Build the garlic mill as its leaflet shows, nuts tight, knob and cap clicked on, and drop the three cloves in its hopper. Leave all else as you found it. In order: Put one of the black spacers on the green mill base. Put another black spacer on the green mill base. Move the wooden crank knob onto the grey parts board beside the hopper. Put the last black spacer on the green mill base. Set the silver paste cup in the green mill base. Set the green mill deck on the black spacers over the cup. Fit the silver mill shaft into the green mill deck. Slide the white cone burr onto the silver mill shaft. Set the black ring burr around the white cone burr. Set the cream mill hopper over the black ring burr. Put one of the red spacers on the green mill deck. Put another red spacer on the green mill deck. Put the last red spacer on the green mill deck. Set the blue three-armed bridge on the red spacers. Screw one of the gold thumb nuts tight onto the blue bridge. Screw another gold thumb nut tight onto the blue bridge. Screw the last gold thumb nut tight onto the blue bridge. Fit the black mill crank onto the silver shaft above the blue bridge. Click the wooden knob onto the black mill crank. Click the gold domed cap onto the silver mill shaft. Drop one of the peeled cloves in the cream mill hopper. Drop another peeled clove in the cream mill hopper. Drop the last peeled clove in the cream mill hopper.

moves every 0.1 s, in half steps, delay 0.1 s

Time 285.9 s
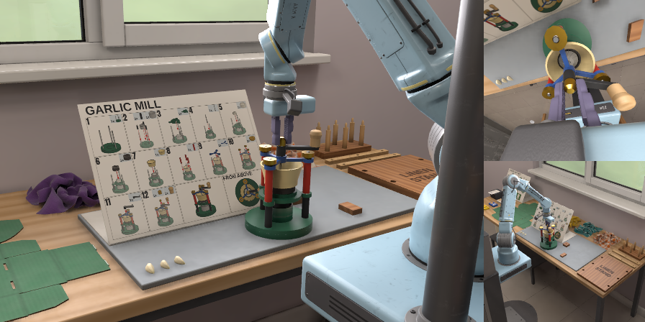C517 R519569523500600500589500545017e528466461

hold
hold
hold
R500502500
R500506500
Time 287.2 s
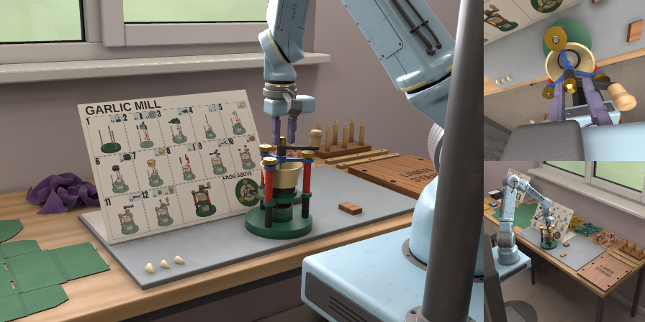C517 R519569523500600500589500545027e527467461

hold
hold
R498480498
R492462493500498500496
R480460482
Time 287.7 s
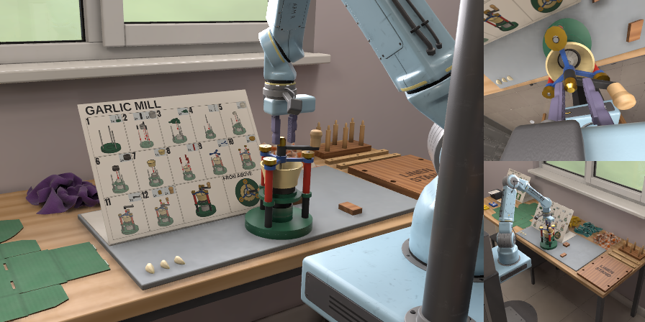C517 R519568523500600500590500545026e528466460

R465474471500496500500
R450504458500492500500
R441532445500490500500e468514468
R436548440500492500500e458524468
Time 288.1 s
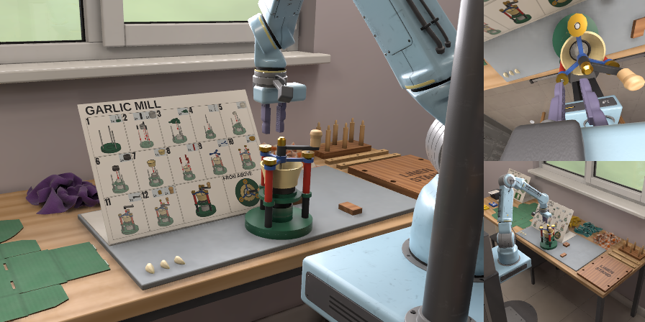C517 R512563517499600500588500548022e529464454

R433552439500490500500
R435554439500490500500
R433554437500490500500
R433554437500490500500
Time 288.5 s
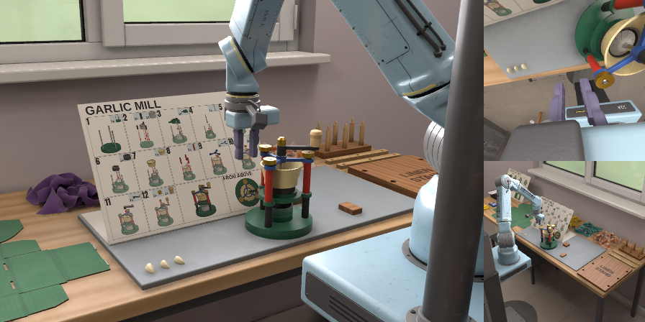C517 R497574504500600500584500554022e520469447

R433552439500490500500
R433552439500490500500e457540464
R435554439500490500500e457544464
R438560442498490500500e459546470
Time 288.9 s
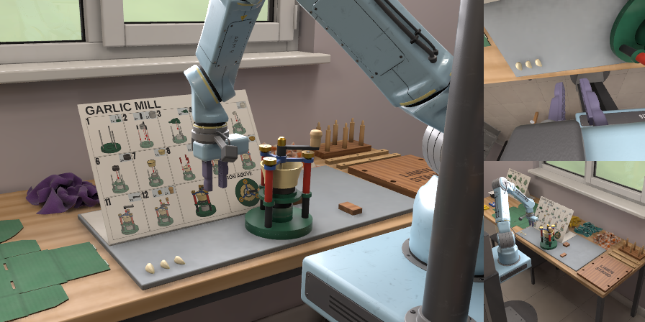C517 R483586491500600500580500560022e511477440

R446568449498492500500e458552477
R459576462500494502500e459554489
R472578474500496502500e461554500
R487562488e471542506
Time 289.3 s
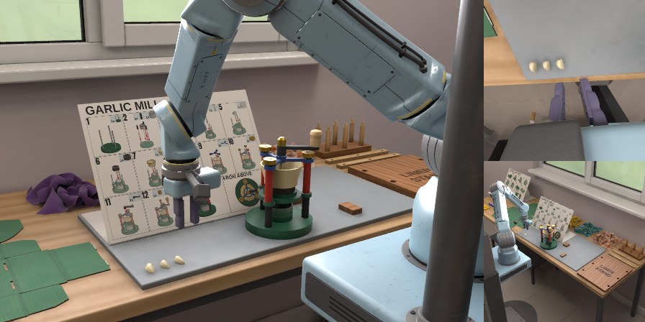C517 R471601479500600500576500565022e502489435

R495542497
R500522500
hold
hold
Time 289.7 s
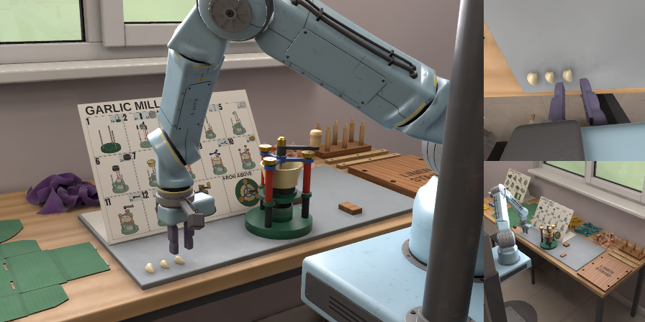C517 R469611478500600500575500566022e497495436

hold
hold
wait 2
R497512497
R493524495500502500500
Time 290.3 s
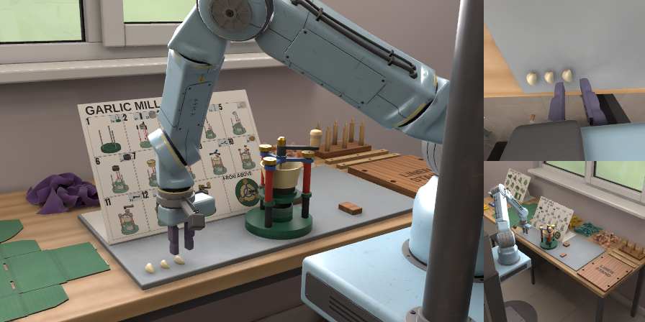C517 R469611478500600500575500566022e497495436

R493528497
R498526498500502500493
R502514500
R502504502
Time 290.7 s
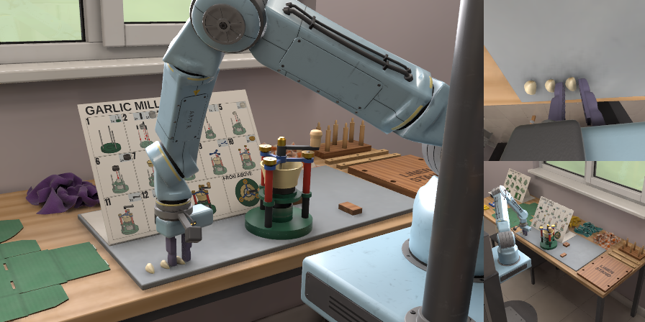C517 R468616477500600500576500565016e495499437

hold
hold
R500500500500500500495
hold
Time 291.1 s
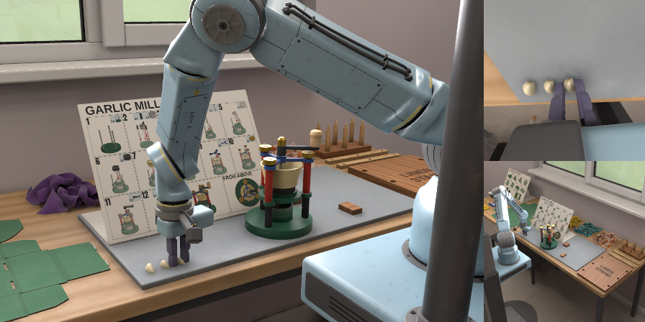C517 R468616477500600500576500565014e495499437

hold
hold
R500480500500500500497
R503456503
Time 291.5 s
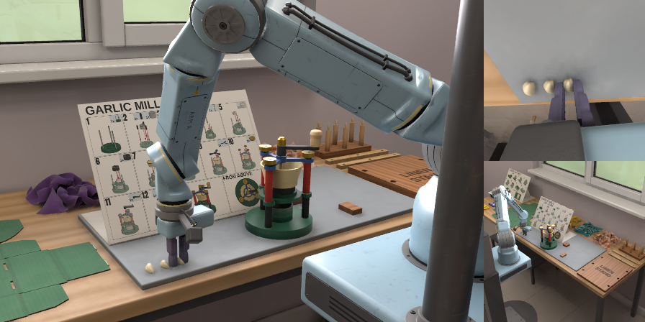C517 R469616477500600500576500565013e495499437

R511430512500498500500
R522416524498494500500
R537414537497492503500
R552428550497490505500e549438538
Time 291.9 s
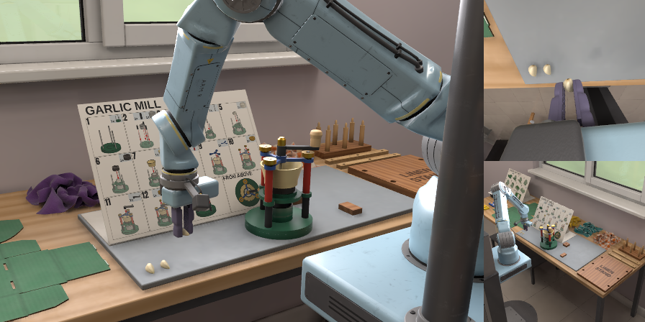C517 R472600481499600499574501567012e501489437

R560436558495488505500e550444548
R562444560495488503500
R563446564495488503500
R563444564495486505500
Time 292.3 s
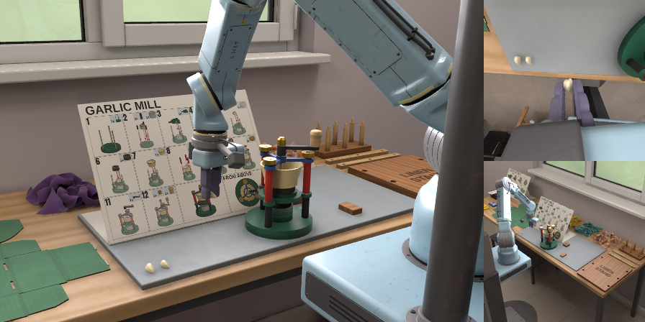C517 R485587494496600495568506573012e512476447

R563444562495486505500
R563444564495488503500
R563446564495488503500
R563446564495486503500e549476536
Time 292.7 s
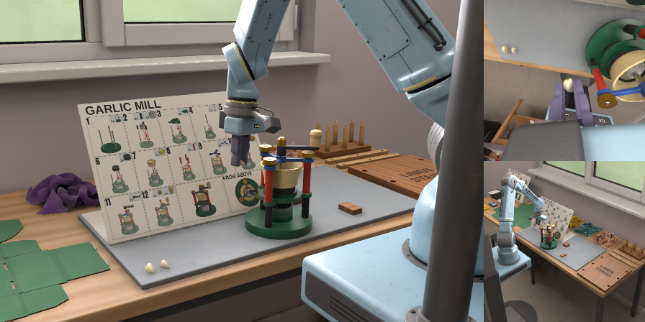C517 R499575507493599491561511579012e525467458

R565446563495488503500e544482533
R562446560495488503500e544484533
R565448563495488503500e543488536
R562456560493488504500
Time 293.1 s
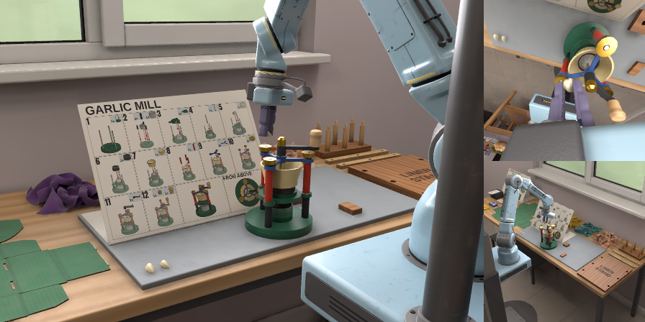C517 R513563521491599486552516584012e536463466

R552484550495488503500
R539516536497492503500
R523544520498494500500
R510560508
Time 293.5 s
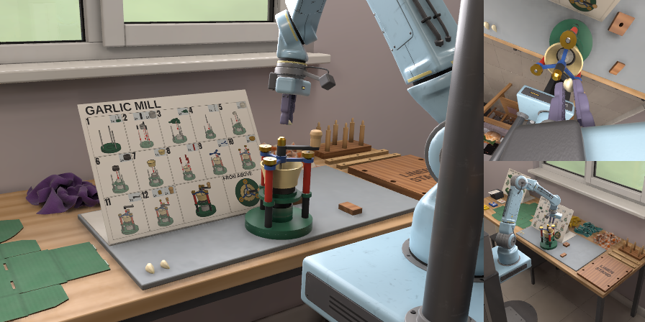C517 R523561531490598482545521587012e541463474

R500562498500500500500
R499562494
R497552495e475524518
R499538494
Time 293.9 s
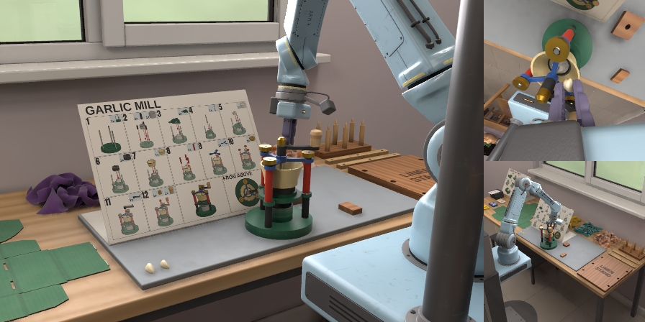C517 R524575530490598481545521587012e537468481

R499522496
R500506500
hold
hold
R500500500500500500507
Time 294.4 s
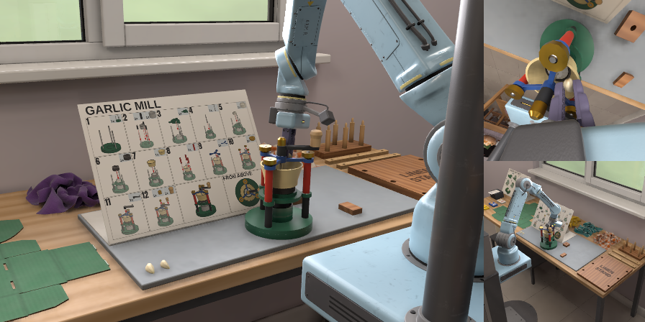C517 R523579530491598482545521587012e534471482

hold
hold
hold
hold
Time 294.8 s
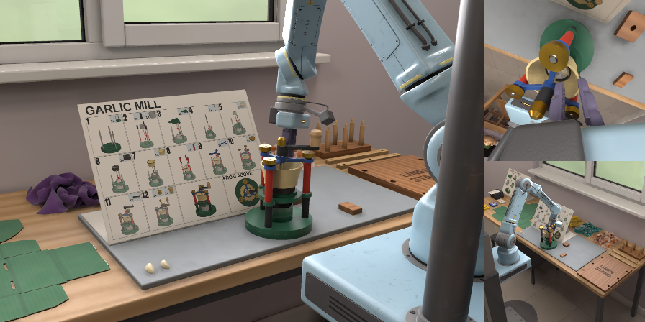C517 R523579530490598482545521587020e534471482

hold
R500476502
R501452504
R498428502
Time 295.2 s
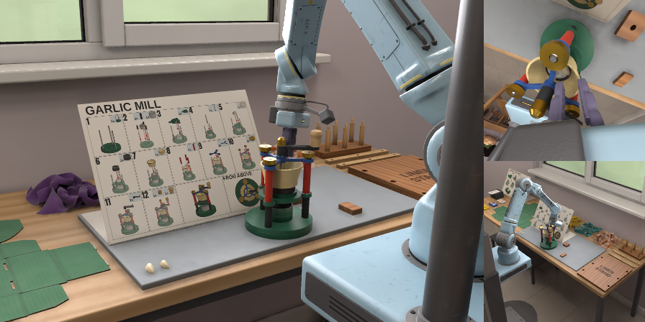C517 R523577530491598481545521587020e535470482

R489418494500502500503
R468436476503508497500
R449470456505512497500e490484445
R433504439505514497500
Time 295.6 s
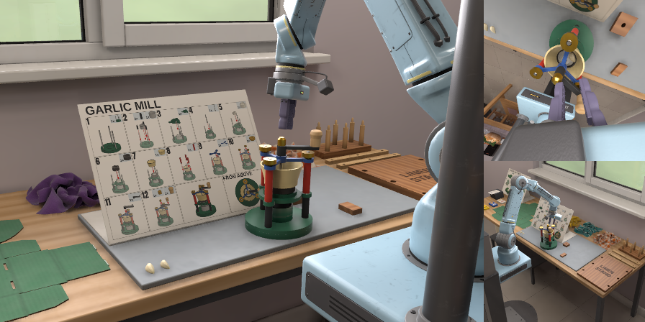C517 R521562528491598483548519586023e540463473

R428526432505518497500
R425536431505518497500
R423538429505518495500
R422538427505518495500e449520446
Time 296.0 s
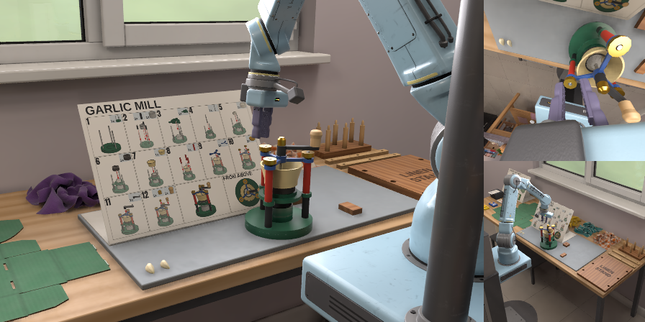C517 R505565514491599488558515580023e534463462

R423536429505516497500e448524442
R425536431505516497500
R425536429505518495500
R425536429505518495500
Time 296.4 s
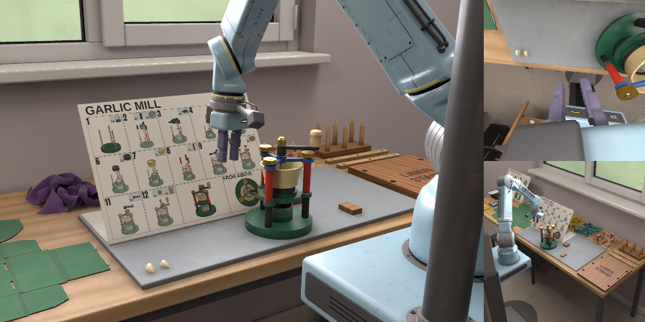C517 R489573499494600493568509572023e523468450

R427536430505516495500
R425540431505516495500e448548434
R428548432505516495500e447556436
R440566442503514495500e446564450
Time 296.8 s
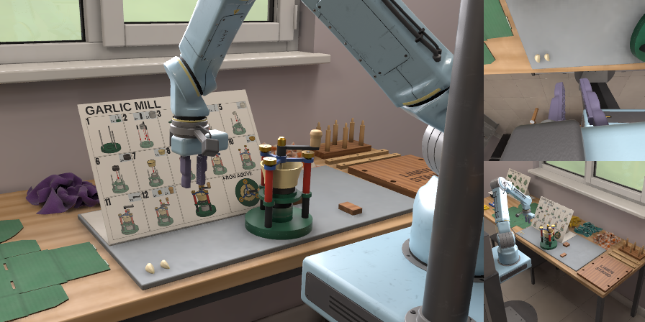C517 R472582484498600498577503563023e512477437

R456584459502510498500e448568468
R472596477502506500500
R487596488
R498574498
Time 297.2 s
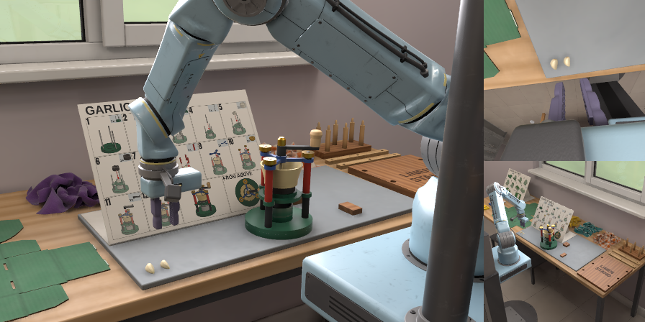C517 R462599474500600500582500557023e500492429

R502548500
R502524500
hold
hold
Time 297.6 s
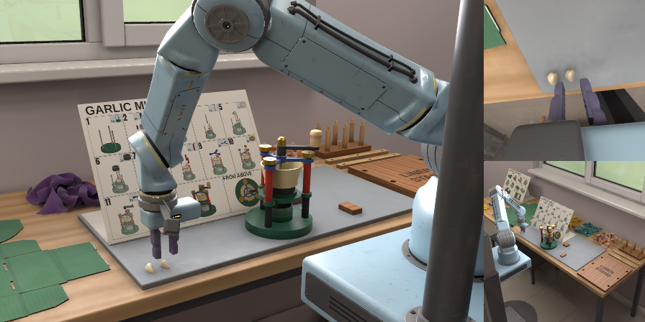C517 R462611473500600500582500557023e496498431

hold
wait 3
R500514500
R500526502
R500530502
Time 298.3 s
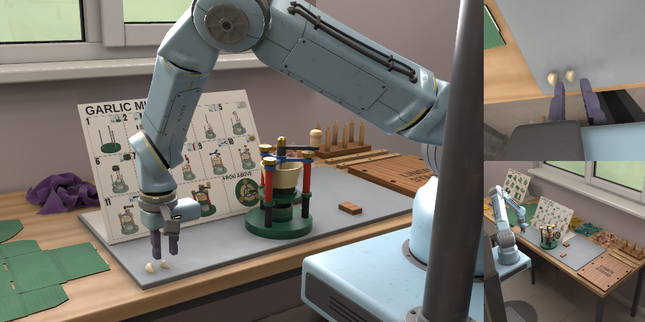C517 R462611473500600500582500557023e495499431

R502524502
R502514500
R500504500
R500500500500500500490
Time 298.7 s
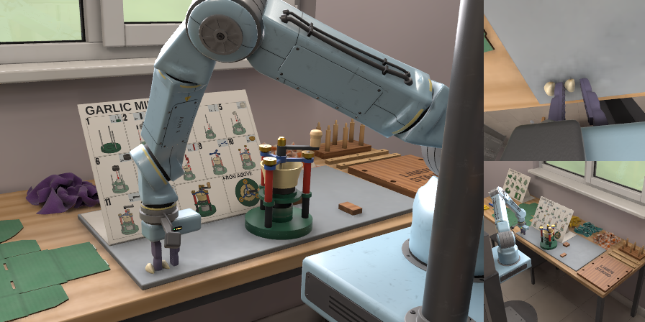C517 R462616474500600500582500557022e494502433

R500500500500500500493
hold
hold
R500500500500500500493
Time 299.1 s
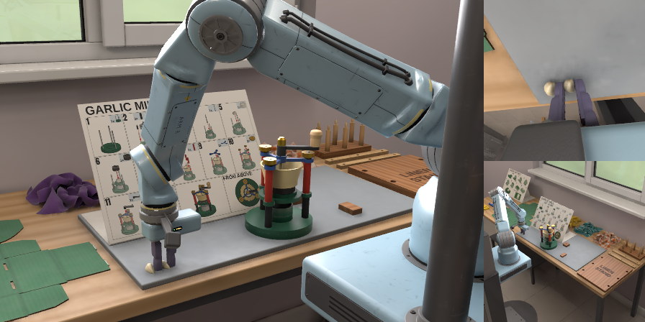C517 R462616474500600500582500557016e494502433

hold
R500500500500500500495
hold
hold
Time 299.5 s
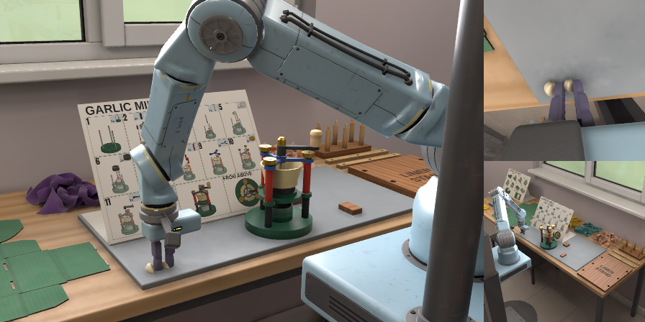C517 R462616474500600500582500557012e494502433

R500500500500500500497
hold
hold
hold
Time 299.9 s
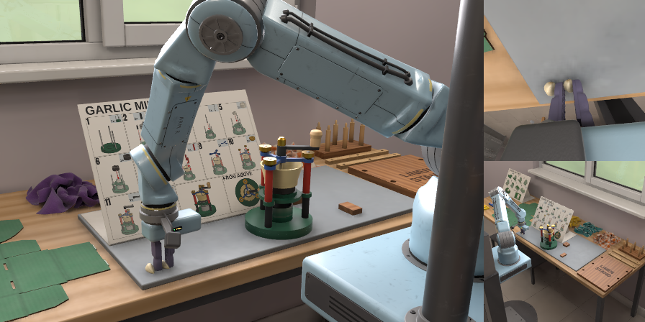C517 R462616474500600500582500557012e494502433

hold
R500480502
R505458503500504500500
R519436512498514500500e525456490
R536426525497528503500
